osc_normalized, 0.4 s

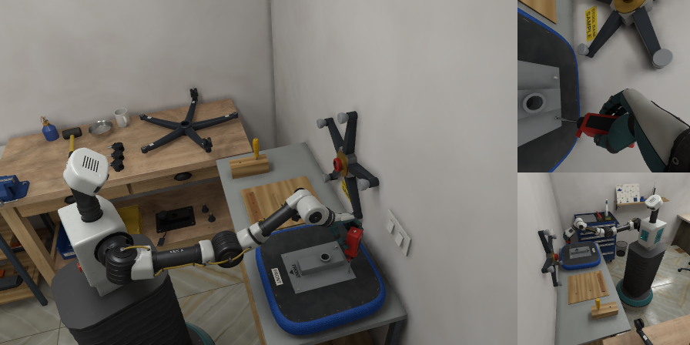R 707 -478 232, 14 -55 -83, 95 32 -5, 36, tips 11 19 124, 20 70 125, 4 71 125, -13 71 121, -28 71 110. Base. Camera -18 -1116 1337, 40 66 -64, 82 -56 -7

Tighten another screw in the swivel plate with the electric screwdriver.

[0.008, 0.001, 0.056, -0.011, -0.033, 0.015, 0.56, 0.008, 0.003, -0.001, 0.001, 0.008, 0.001, 0.000, 0.000, 0.000, 0.000, 0.000, 0.000, 0.008, -0.032, -0.010, 0.000, 0.000, 0.000]
